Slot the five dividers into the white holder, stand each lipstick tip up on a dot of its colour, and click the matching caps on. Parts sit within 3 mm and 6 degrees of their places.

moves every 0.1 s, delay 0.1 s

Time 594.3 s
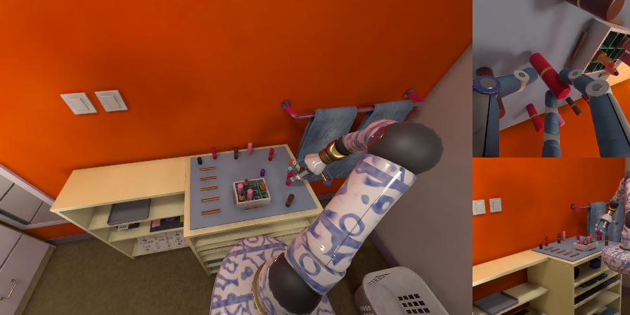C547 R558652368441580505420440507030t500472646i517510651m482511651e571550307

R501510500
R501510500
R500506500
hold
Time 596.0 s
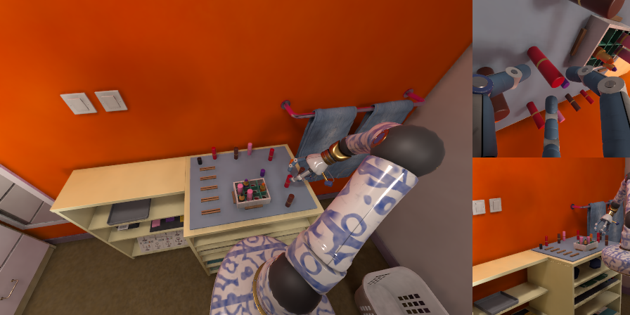C547 R560650369439579505421439509049t500463647i526515648m473516648e571550307

R508488508496506483500t500504500m501499499
R509491509496507482500t500505500
R510493510496507482500t500504500
R511495511496507482500
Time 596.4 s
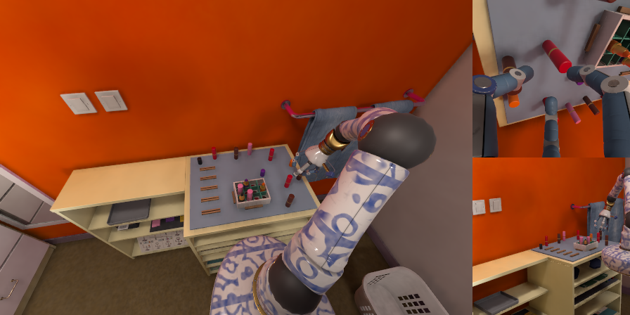C547 R564646372460592505410460518046t500468647i526515647m474515647e561544306

R511497511496507482500
R510499511496506482500
R510501510496506483500
R508503509497505487500
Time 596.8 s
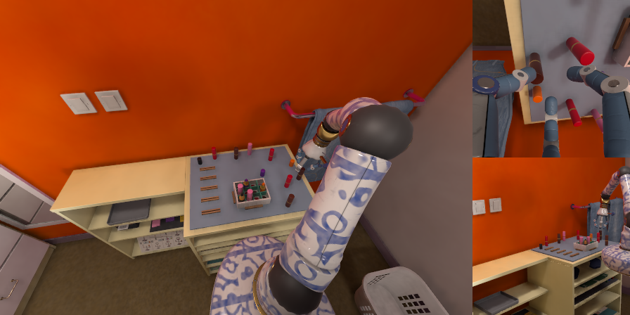C547 R569645377485599502405485529044t500470647i526515647m474515647e553542309

R506504507499503492500
R504503503499501496500
R502501501500500498500
R500500500
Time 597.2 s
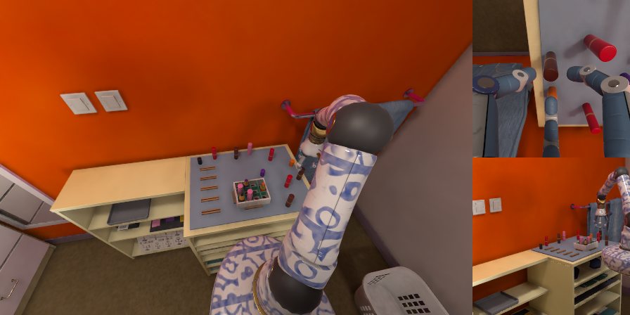C547 R572646379498600500406498534044t500470647i526515647m474515647e550544312

hold
Rt500503500i497498500m502499500
R500505500t500505500i495497500m504498500
R500510500t500505500i495497500m504498500
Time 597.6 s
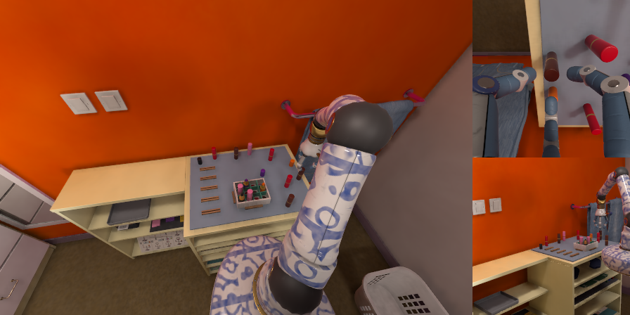C547 R572646379499600500406499533043t500471647i526515647m474515646e549543312

R500513500t500505500i495497500m504498500
R500513499t500505500i495497500m504498500
R500511499t500505500i495497500m504498500
R500508500t500505500i495497500m504498500
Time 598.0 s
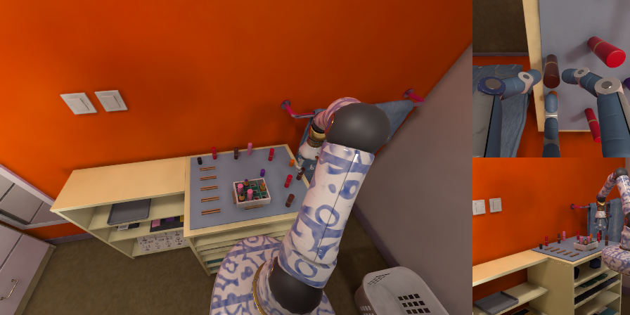C547 R572651379499600500406499533030t500478647i520511647m479512647e550545314

R500504500t500505500i495497500m504497500
Rt500505500i495497500m504497500
Rt500499500i499500499m504497500
R500498500t500503498i495497497m504498498
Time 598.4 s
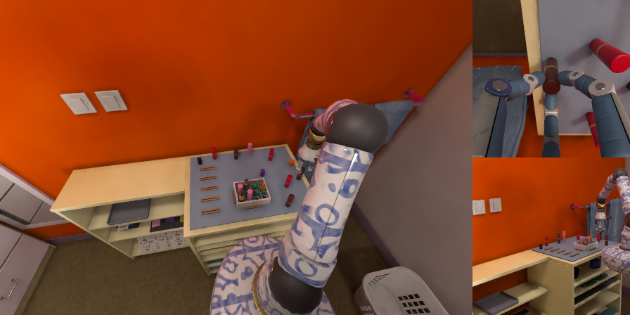C547 R572653379499600500406499533020t500483647i515509648m483510647e551545315

R499490500t500508496i490494494m509495495
R496480499t500510496i488493494m510495494
R487469497
R477462495
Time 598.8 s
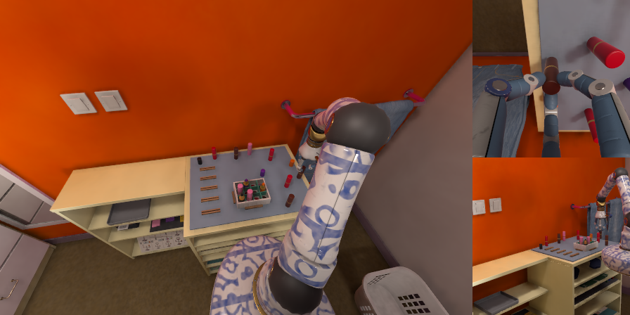C547 R571648379499600500406499533018t500484646i514508646m484509646e548542311

R466463492m510494495
R458469490t500509496i488493494m511493495
R453476489t500510495i486492492m513492493
R450481488t500511494i485491491m514492492
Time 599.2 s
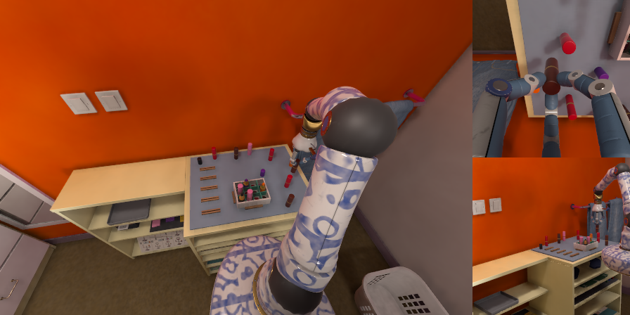C547 R559635376499600500406499533018t500484646i514508646m484509646e542537304

R449485488i485491492
R448488488t500511495
R447492488
R446495488t500509496i487493493m511493494
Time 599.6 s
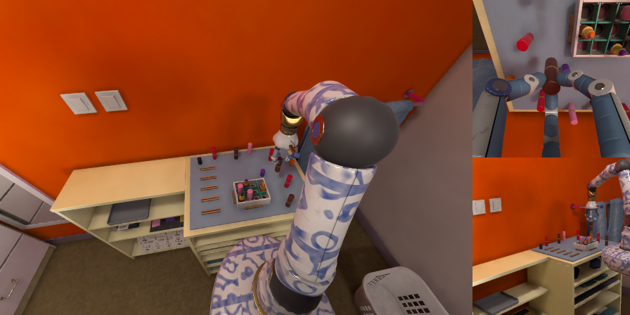C547 R538628371500600500406500533017t500484646i514508646m485509646e534532296

R447497488t500511495i486492492m513492493
R448498488i485492492
R449500488t500510496i486492493m512493494
R452501488t500508497i489494495m509494496
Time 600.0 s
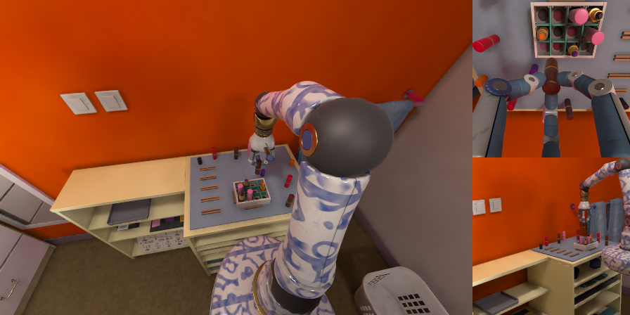C547 R515627365500600500406500533017t500484646i514508646m485509646e529531292

R462503491
R474504494
R487503497m510494495
hold
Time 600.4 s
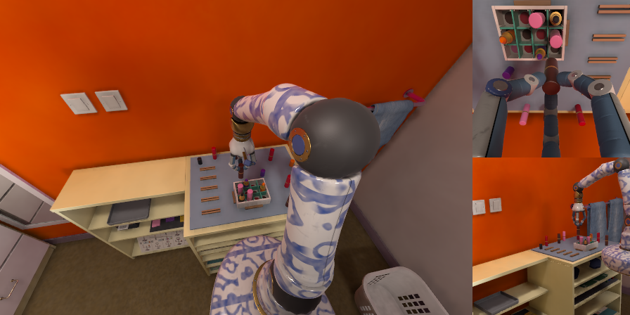C547 R499628361500600499406500533018t500484646i514508647m484509646e525531291

R500499500
hold
R500501500
R501508500
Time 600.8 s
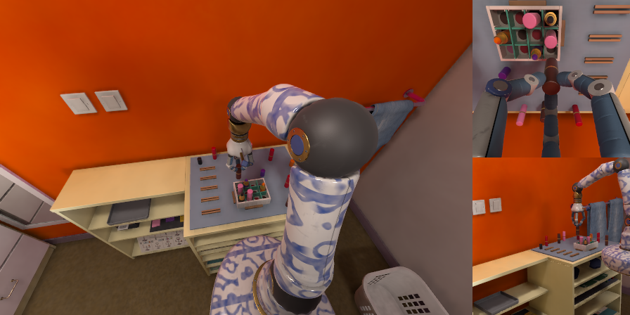C547 R498628361500600499406500533018t500484646i514508647m484509646e525531291

R501516499
R501525499
R500531499
R500533500t500509496i489493494m511494494
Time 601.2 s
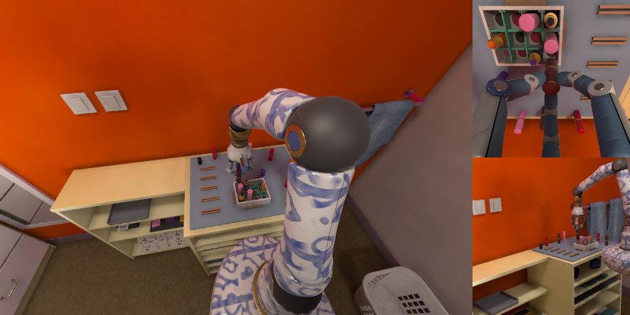C547 R498636360500600499406500533018t500484646i514508647m484509646e525532294

R500531500t500510495i488492493m512493493
R500525500t500511494i486491492m514492492
R500517500t500512494
R500508499t500510495i487493493m511493494
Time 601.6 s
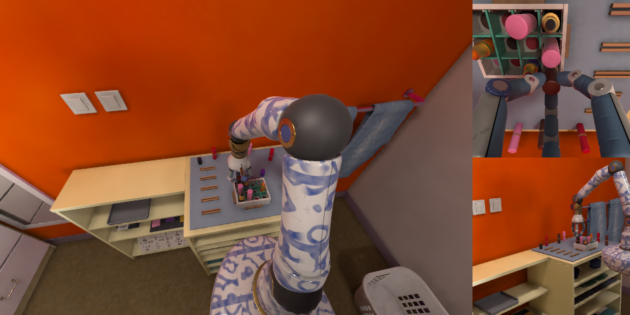C547 R498648360500600499406500533017t500484646i514508647m485509646e524535301

Rt500508497i490494495m509494496
R500500500
hold
Rt500506497i492495496m507496496
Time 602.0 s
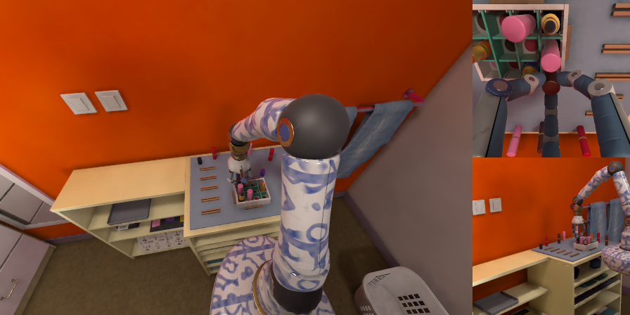C547 R498649360500600499406500533018t500484646i514508647m484509646e524535302

Rt500502499i497498499m503498499
R500500501t500499500i501500500m499500500
R500501501t500499500i501501500m499501500
Rt500498500i501501500m498501500
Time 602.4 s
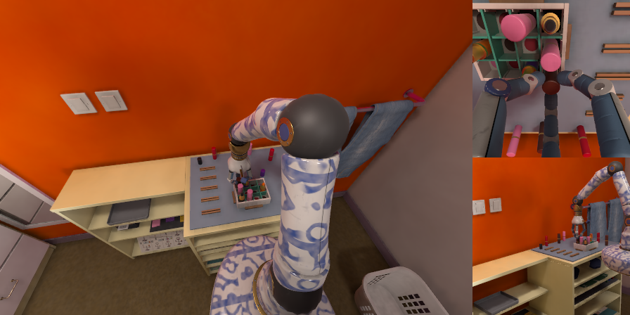C547 R498649360500600499406500533021t500482647i515508647m483509647e524535302

R500501500t500498500i502501500m498501500
R500499500500501499500t500495500i506503500m496503500
R500490501t500490500i510506500m491505500
R501481504500503500500t500491500m493504500
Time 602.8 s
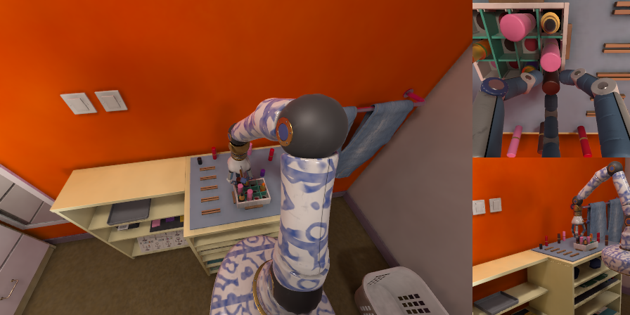C547 R498648361500600499406501534032t500476647i521511647m478512647e524535302

R505479514501509501500m496502500
R508481526501515502500m499501500
R510487535502518502500
R510493538502519501500
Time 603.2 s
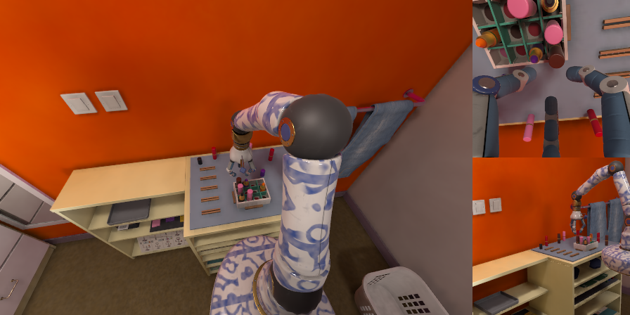C547 R500641368499600500412499548043t500471647i526515647m474515647e525535301

R511497539502520501500
R510499540502520502500
R511501540503520502500
R511502540503519501500
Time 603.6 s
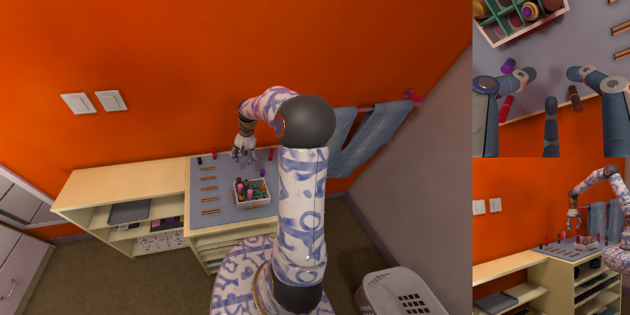C547 R505640387497600504432495573043t500471647i526515647m474515647e525541313

R510502539503519501500
R511503540503519502500
R511504540502519502500
R511505539502519502500
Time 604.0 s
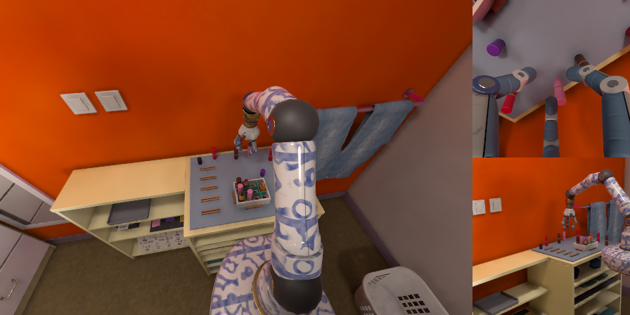C547 R509641402496600507452493587043t500471647i526515647m474515647e524547321

R510506538503519501500
R509508535503518501500
R507509527502514501500
R504509519502509501500
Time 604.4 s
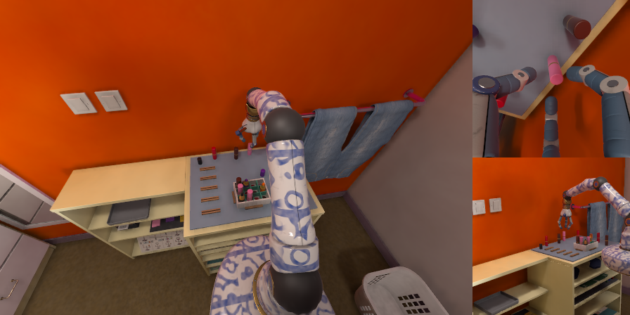C547 R513644417497600509477490597043t500471647i526515647m474515647e523558332

R502505509
R501502503501501500500
R500500500
hold
hold
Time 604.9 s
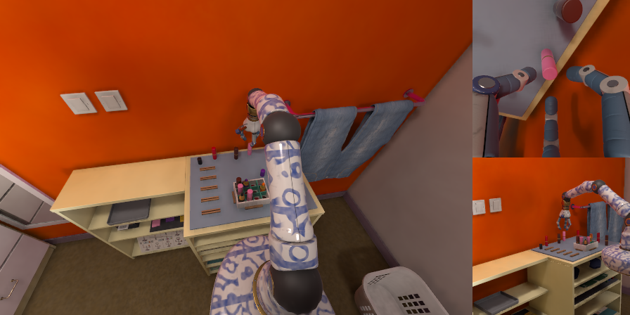C547 R513647421497599511482489598043t500471647i526515647m474515647e523563335

hold
R500505500t500505500i494497499m504497500
R500511500
R500514500t500505500m504497500
R500514500t500505500i496497500m505498500
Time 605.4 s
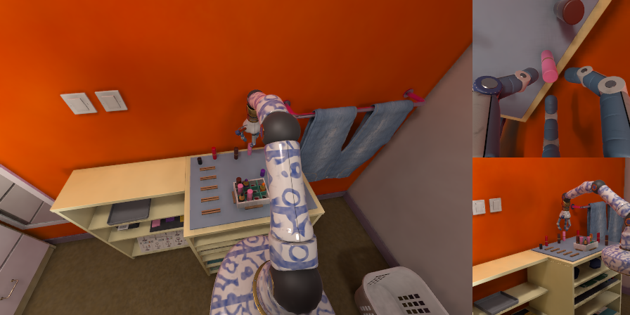C547 R513649421497599511482489598036t500474647i522513647m477513647e523563336

R500512499t500505500i496498500m505498500
R500509500t500505500i496498500m505498500
R500504500t500505500i496498500m505497500
Rt500505500i496497500m504497500
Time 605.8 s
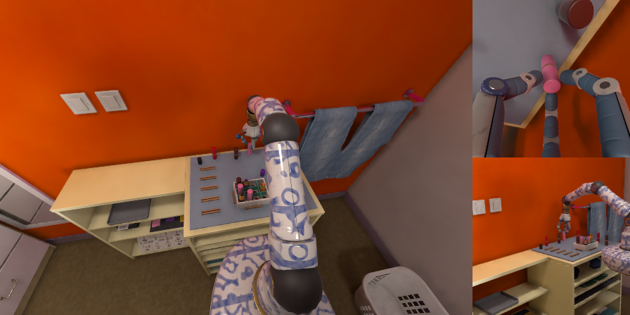C547 R513654421497599511482489598025t500480647i518510647m482511647e523565337

Rt500505500i496497500m505497500
R500498499t500503498i497498498m504498498
R501492493t500507496i491495495m510494494
R503484486500501500500t500511494i486492492m515491491
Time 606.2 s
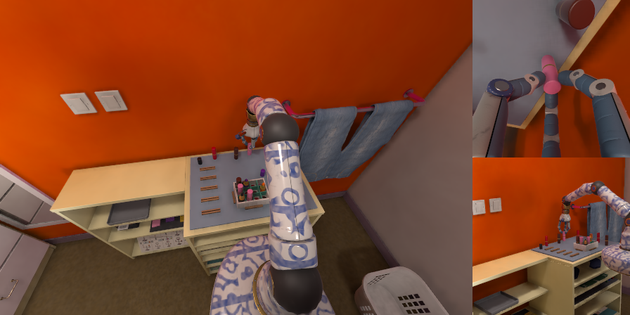C547 R513654421497599511482489598020t500483647i516509647m484509648e523565337

R504480476500508500500t500512494i485492492m515491491
R505479469500515500500
R505480464500518500500
R506482462499520500500
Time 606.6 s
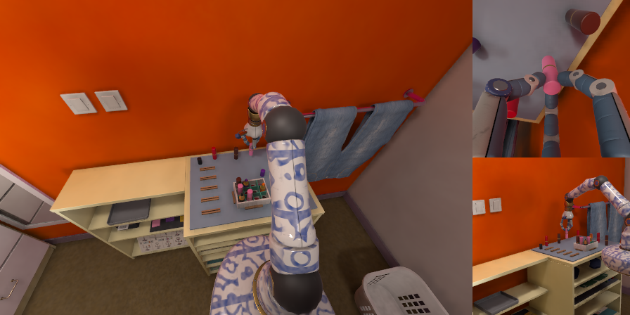C547 R515645410499599512496488599017t500484646i515509646m486509646e523551325

R506484461499520500500
R506484461499521500500
R507485460499521500500
R507486461499520500500
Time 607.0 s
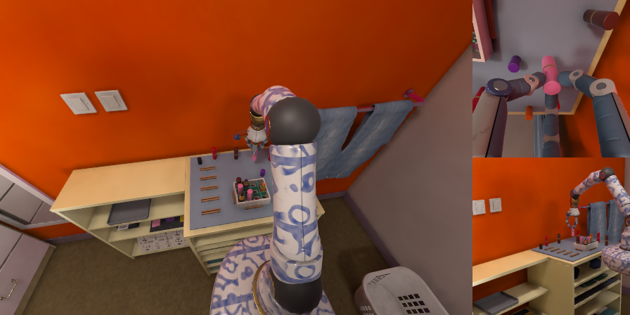C547 R518639396502599512521488597017t500484646i515509646m486509646e522542314

R506487461498520500500
R507487460498521500500
R507488461499520500500
R506489463499519500500
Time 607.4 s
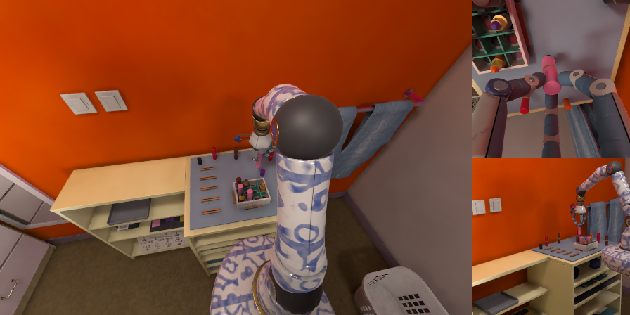C547 R521634379505599510549489587017t500484646i515509646m486509646e522534300

R505493470499514499500
R503497478499509499500
R502499488499505500500
hold
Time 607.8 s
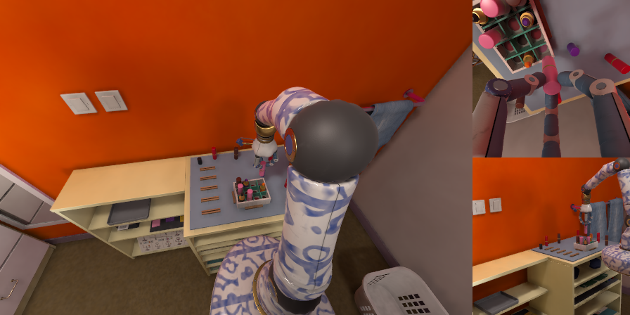C547 R523631367507599509565489575017t500484646i515509646m486509646e524530289

hold
hold
R500506500
R500514500
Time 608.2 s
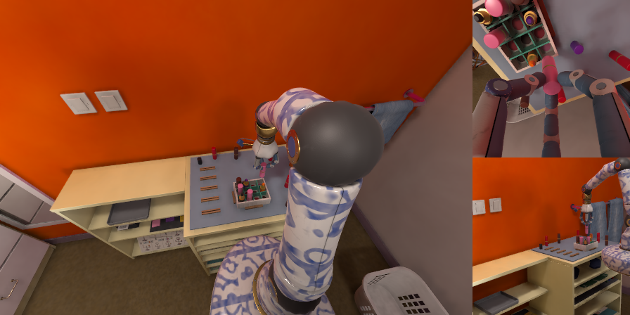C547 R523631365507599508567490574017t500484646i515509646m486509646e524530288

R500523501
R500529500
R500530500
R500529499
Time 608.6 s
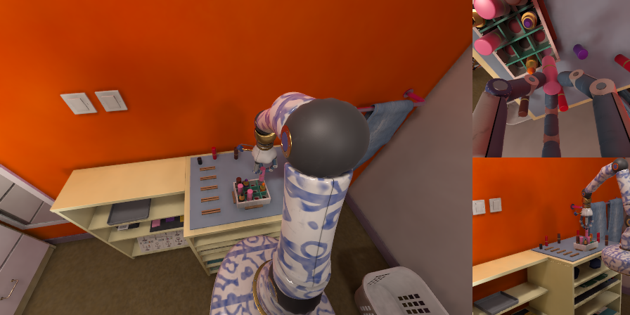C547 R523639365507599507567490574017t500484646i515509646m486509646e523531293

R500522500
R500515500
R500507500
hold
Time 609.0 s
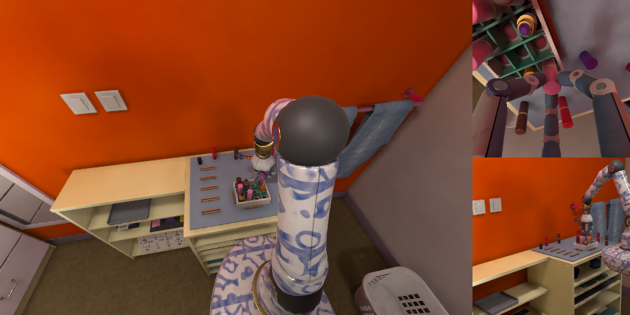C547 R523649365507599507567490574017t500484646i515509646m486509646e521534298

hold
hold
R500501500t500506497i492496496m507495496
Rt500499500i499500500m501500500
R500501500i501500500m499500500
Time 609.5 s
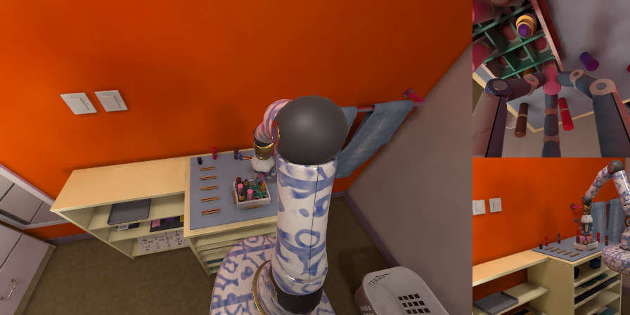C547 R523650365507599508567490574018t500484646i515509646m485509646e521534299

R500501500t500499500i502501500m499501500
Rt500498500m499501500
R500499500t500497500i502501500m498501500
R500491500t500491500i507504500m493504500
R504482500t500490500i508505500m491505500
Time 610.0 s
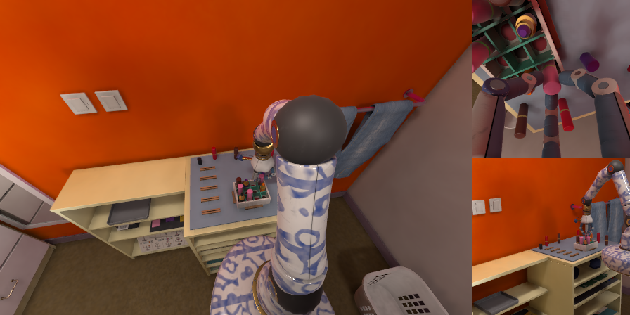C547 R523650365507599508567490574024t500480647i517510646m483510647e521534299

R517478501498498501500m493504500
R531481502497496502500
R543490504496495503500
R549500504496494503500
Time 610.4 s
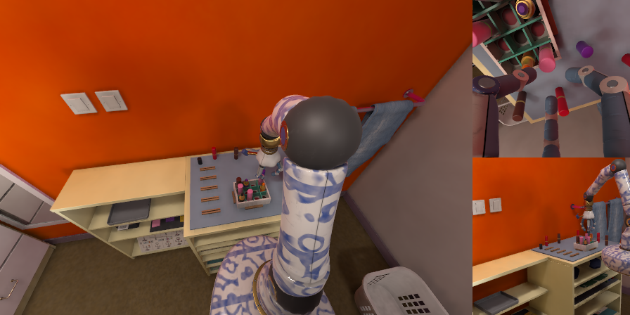C547 R530643366505600506565492576042t500471647i525514646m475515647e524532295

R550507504496494503500
R546509503497495502500
R535509502497496501500
R523507502498497501500
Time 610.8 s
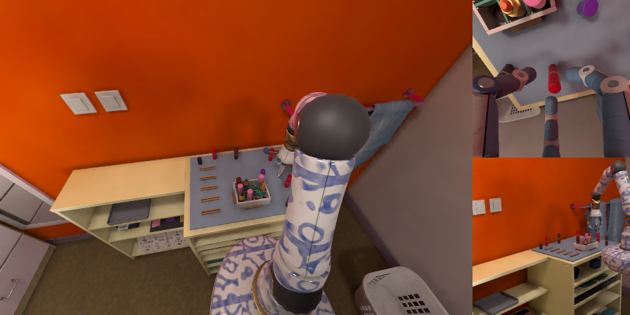C547 R549644367500600501559499581043t500471647i525515646m475515647e531535302

R512504501
hold
R500500499
R500500500
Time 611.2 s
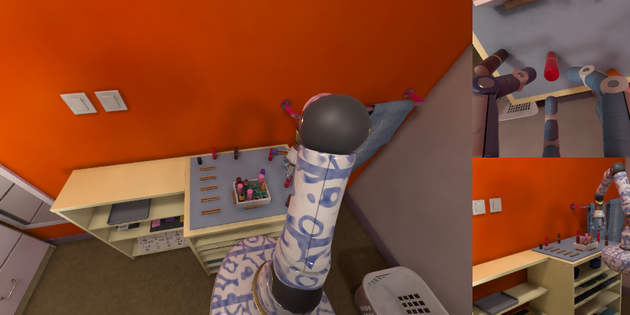C547 R555646368499600499557501582043t500471647i525515646m475515647e533537305

R500501500t500503500i498499500m503498500
R500505500t500505500i496498500m505497500
R500510500t500505500
R500513500t500505500i496498500m505497500
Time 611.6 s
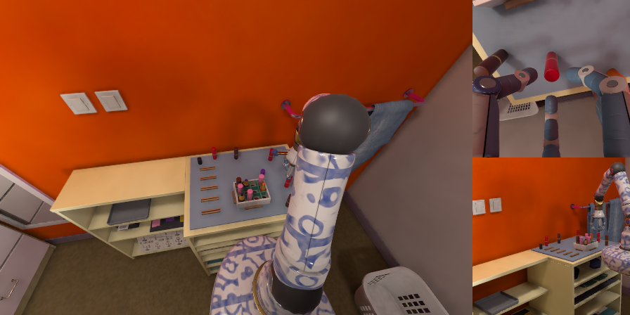C547 R555647368499600499557501582038t500473647i524514646m477514647e533537306

R500513500t500505500i496497500m505497500
R500511500t500505500i496497500m505497500
R500508500t500505500i496497500m505497500
Rt500505500i496498500m505497500
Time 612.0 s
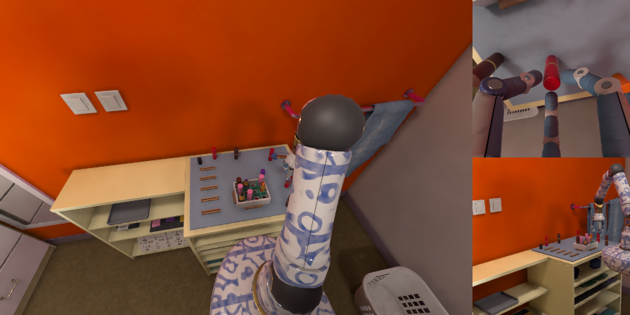C547 R556653368499600499557501582024t500480647i519511647m483510647e534539309

Rt500505500i496498500m505497500
Rt500501500i499500500m502499499
R499499500t500505498i493496497m507495496
R496492498t500509495i488493493m513492492
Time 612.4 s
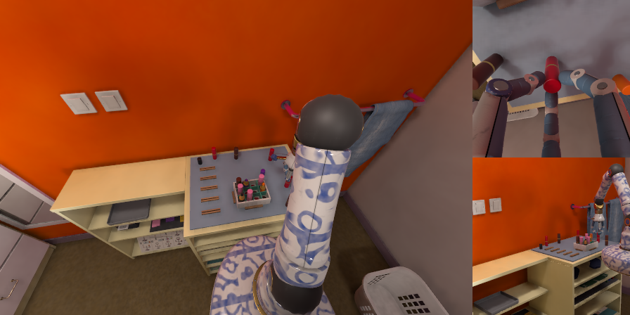C547 R556653368499600499557501582020t500483647i517510647m485509648e534539309

R491483495t500512493i484491491m516490490
R481475490500497500500i486492492m515491491
R472471485500494500500
R465469481500493500500t500510496i488493494m514493493
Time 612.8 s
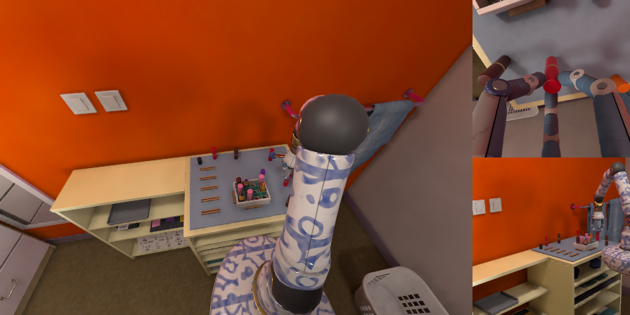C547 R551647366500600499555501583017t500484646i516509646m486508646e532536303

R462470479500492500500t500511495i486492492m515492491
R460472478499491500500
R459474478499491500500
R458478479499491501500m515492492
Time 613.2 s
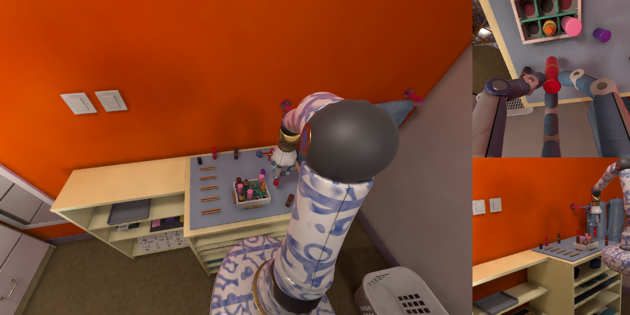C547 R534633356500600500544500590017t500484646i516509646m486508646e528529284

R461483480499492501500
R469491484499494501500
R478498488500496500500
R489501494t500509496i488493494m513493493
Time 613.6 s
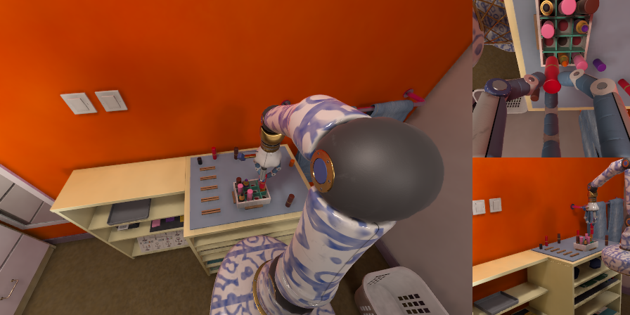C547 R521627349500600499535500594017t500484646i516509646m486508646e528528277

Rt500507497i491494496m510494495
R500500501499500501500
Ri490494495
hold
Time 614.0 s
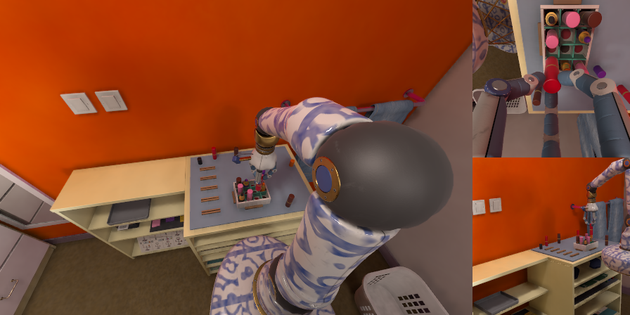C547 R518628347500600499533501594018t500483646i516509646m486508646e528528276

R501501499
R501507499
R501516500
R500525501
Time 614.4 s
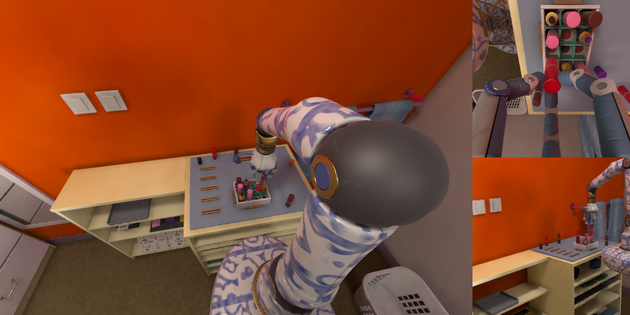C547 R518629347500600499533501594018t500483646i516509646m486508646e528528276

R500531500
R500533500t500508496i489494494m511494494
R500532500t500510495i488493493m512493493
R500525500t500511495i486492493m514492492
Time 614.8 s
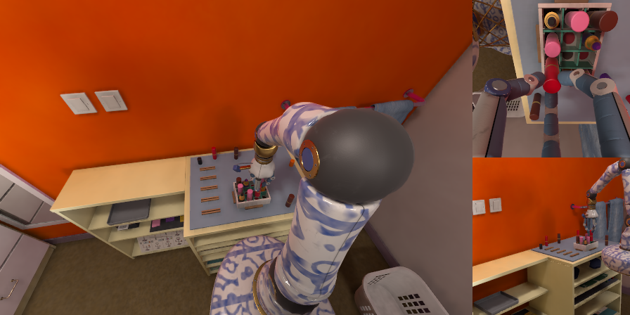C547 R518643347500600498534501594018t500483646i516509646m486508646e526529285

R500517499i486492493m515492492
R500508499t500511495
R500503500t500508497i490494495m510494495
hold
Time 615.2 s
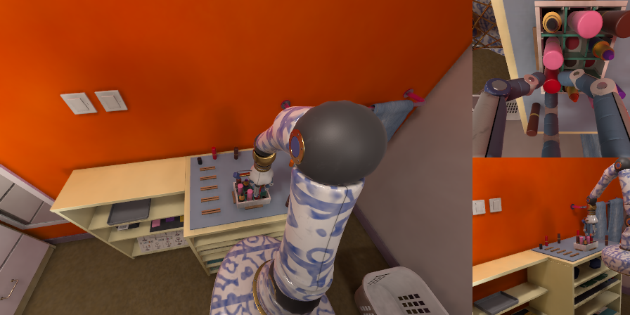C547 R518649347500600499534501594017t500484646i516509646m486508646e525530288

hold
R501500500t500506497i493496496m508496496
Rt500502499i497499499m503499499
R500501500t500499500i501500500m499500500
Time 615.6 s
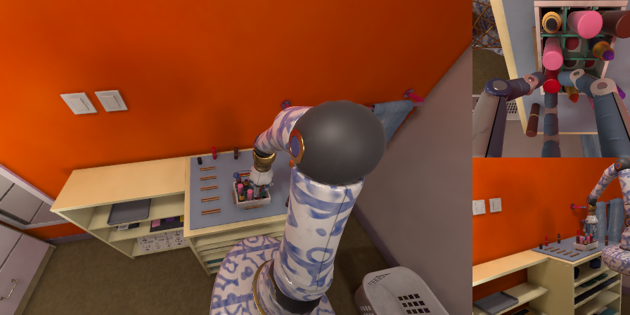C547 R518649347500600499534501594018t500483646i516509646m486508647e525530289

R500501500t500499500i501500500m499500500
Rt500498500i501501500m499501500
R500499500t500498500i502501500m498501500
R500491501t500494500i505503500m494504500
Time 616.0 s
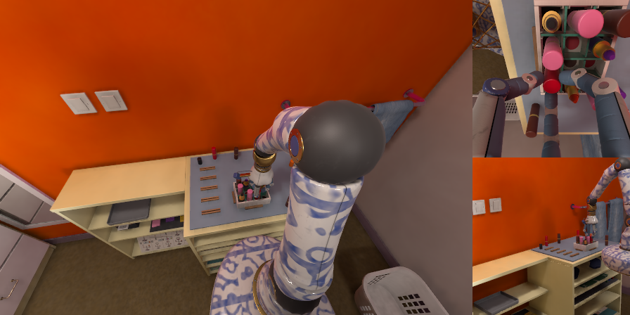C547 R518650347500600499534501594022t500481647i518510646m484509647e525530289

R498482505t500490500i508505500m490506500
R494478519500499500500i506504500
R488480534500498500500
R484487546500497500500
